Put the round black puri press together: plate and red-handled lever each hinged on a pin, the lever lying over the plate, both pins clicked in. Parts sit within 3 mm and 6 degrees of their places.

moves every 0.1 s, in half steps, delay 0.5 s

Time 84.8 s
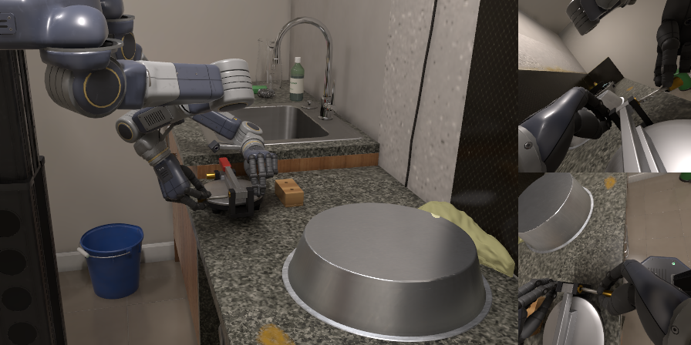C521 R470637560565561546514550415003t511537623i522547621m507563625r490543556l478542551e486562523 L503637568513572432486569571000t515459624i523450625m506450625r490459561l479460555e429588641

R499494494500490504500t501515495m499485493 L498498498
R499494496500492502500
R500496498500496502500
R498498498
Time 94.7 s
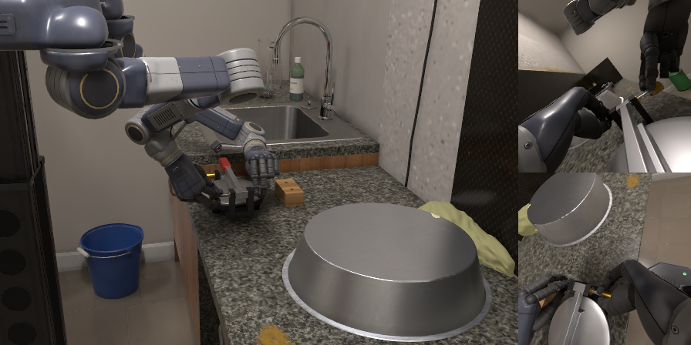C521 R477636560558560555527549417009t510533624i522549622m507564625r490543556l478542551e490556518 L503638568513572432487569571000t515459624i524450625m506450625r490459561l478459555e430589641

Rt502500500r500500504
Rr500500502l500500502
Rr500500502
R496500498r500500502
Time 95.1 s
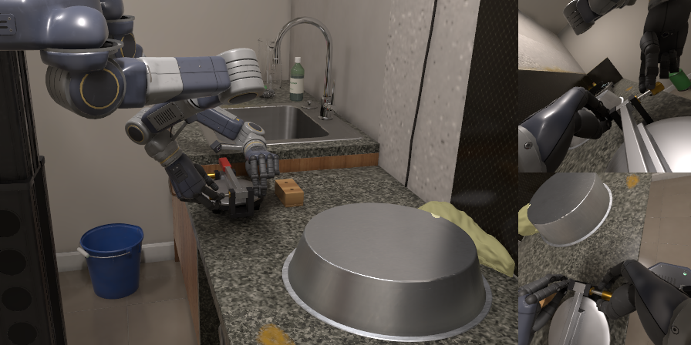C521 R477636560558560555527549417026t513526624i523564625m507570625r490541559l478541553e490556518 L503638568513572432487569571000t515459624i524450625m506450625r490459561l478459555e430589641

R495500495l501500502
R487500494
R477498493
R463500491
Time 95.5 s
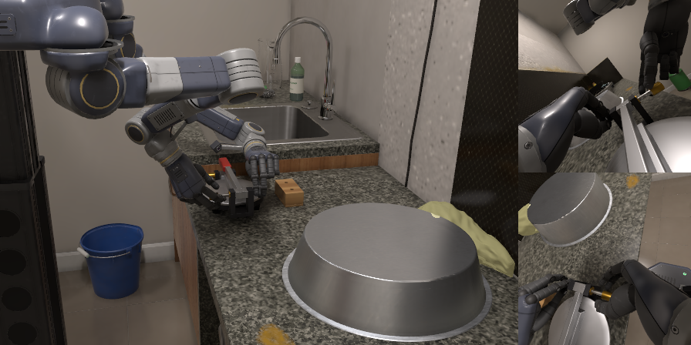C521 R477636560558561555527549417028t515525624i524568625m506568625r490541564l478539557e490556518 L503638568513572432487569571000t515459624i524450625m506450625r490459561l478459555e430589641

R453506492
R458510497
R469510502
R484506502
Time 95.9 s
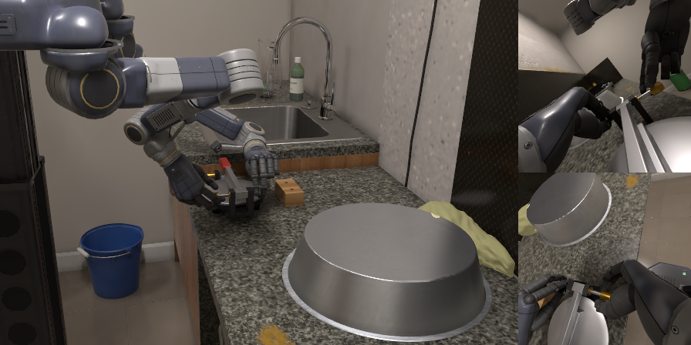C521 R475636560558560555527549417028t515525624i524568625m506568625r490541566l479539559e490557519 L503638568513572432487569571000t515459624i524450625m506450625r490459561l478459555e430589641

R494502499
hold
hold
R502498498t500504500i500496500m500496500 L498498498500498500500
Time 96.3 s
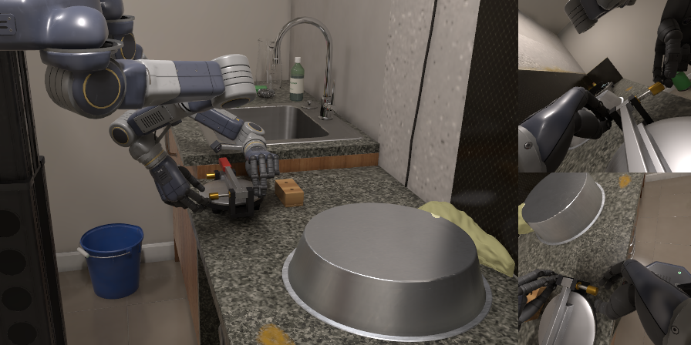C521 R467637559558560555527549417028t515525624i524568625m506568625r490541566l479539559e485561524 L503638568513572432487569571000t515459624i524450625m506450625r490459561l478459555e430589641

R504498499502500500500t500505500i500495500m500495500
R504500499t500505500i500495500m500495500 L498500500500498500500
R504500499t500504500i500495500m500495500 L498500500500498500500
Rt500504500i500495500m500495500 L498498498500498500500
Rt500504500i500495500m500495500 L498498498500498500500
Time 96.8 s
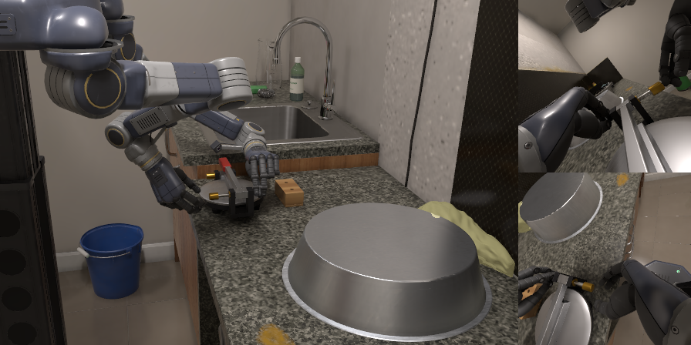C521 R466638559558561555527549417027t515525624i524568625m506568625r490541566l479539559e485562524 L503638568513572432487569571000t515459624i524450625m506450625r490459561l478459555e430589641

Rt500504500i500495500m500495500 L498500500500496500500
Rt500504500i500494500m500495500
Rt500505500i500494500m500495500 L498498500500498500500
Rt500505500i500495500m500495500 L498498498500498500500
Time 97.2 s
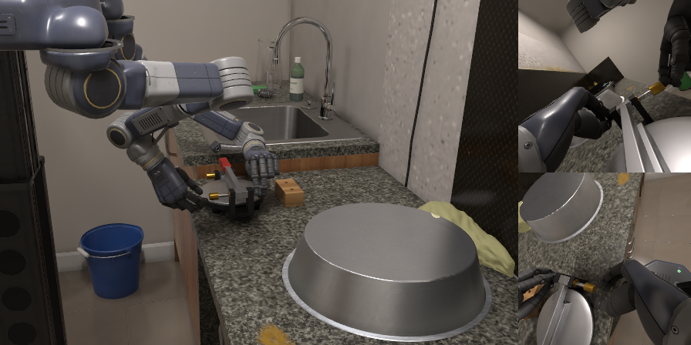C521 R467638560558560555527550417014t515532624i524561626m506561625r490541566l479539559e486561523 L503638568514572432486569571000t515459624i524450625m506450625r490459561l478459555e429589641

Rt500505500 L498498498500498500500
R500500498t500501499i499498499m500499499 L496500498500498500500
R504500499t501510497i498494498m500495498r500500499l500500499 L494500497500498500500
R506498501t502521491i497490495m499490494r500500497l500500497 L494498497
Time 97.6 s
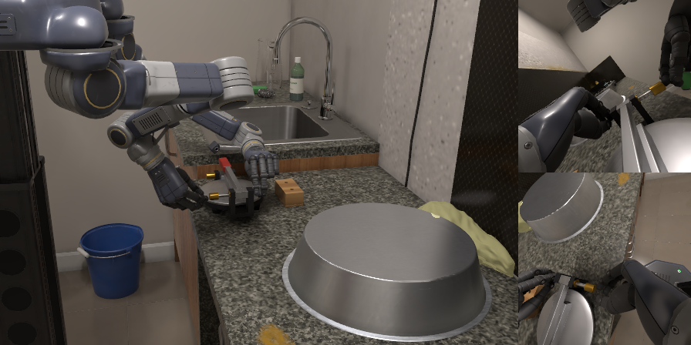C521 R467638560558560555527550418003t515536624i524554626m506554625r490541566l479539559e486561523 L503638568515572432484570570000t515459624i524450625m506450625r490459561l478459555e428589641

R510498501t503524490i497488495m499489494 L494498497
R514498502t502514494i498493497m499494497r500500497l501501497 L494498497
R518498504t500505498i499498499m500498499r500500497l501501498 L492500497
R520498504t499501499i499500500m499500500r500500497l501501498e504488497 L492500497
